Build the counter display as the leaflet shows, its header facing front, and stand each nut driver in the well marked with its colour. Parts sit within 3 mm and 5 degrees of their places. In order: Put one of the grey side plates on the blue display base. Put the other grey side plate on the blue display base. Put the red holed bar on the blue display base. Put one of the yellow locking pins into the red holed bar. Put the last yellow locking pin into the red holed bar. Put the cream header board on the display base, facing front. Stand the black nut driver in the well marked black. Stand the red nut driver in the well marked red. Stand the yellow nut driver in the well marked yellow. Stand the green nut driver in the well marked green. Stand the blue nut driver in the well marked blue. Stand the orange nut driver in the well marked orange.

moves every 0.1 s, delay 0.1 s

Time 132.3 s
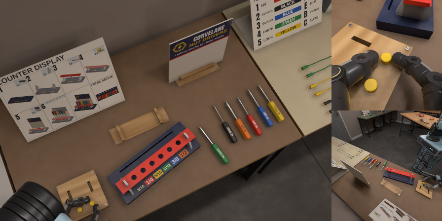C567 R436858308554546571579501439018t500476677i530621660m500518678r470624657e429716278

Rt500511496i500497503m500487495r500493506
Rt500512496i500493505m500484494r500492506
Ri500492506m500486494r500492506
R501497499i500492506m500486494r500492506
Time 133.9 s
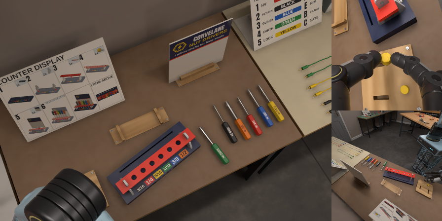C567 R439839310551571548518546413013t500480675i530597675m500516677r470596676e456687278

R508492504511530517500i500498501
R509493504511530515500r500500501
R509494504511530515500
R508496504511530515500
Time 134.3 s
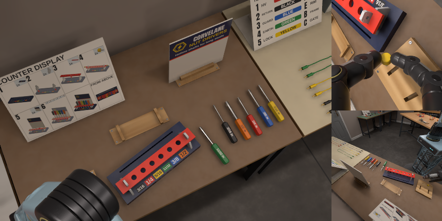C567 R442836311551577539470558424012t500480675i530595676m500516677r470595676e462681276

R509497504511530514500
R510498504511530514500
R510498503511530514500
R510499504511530514500
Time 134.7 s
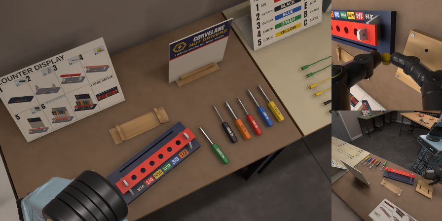C567 R446835312549582530431557456012t500480675i530595677m500516677r470595677e467677275

R510500504511531514500
R510501503511531514500
R510501503511531514500
R511502503511530514500
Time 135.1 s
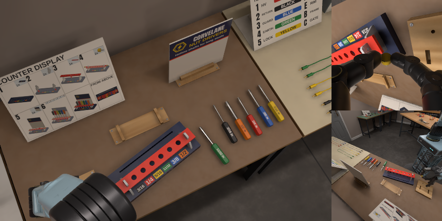C567 R450835314544587523411545501012t500480675i530595677m500516677r470595677e471674273

R511503503511530514500
R511504503511530513500
R510505503511530513500
R509506503510529513500e505495496
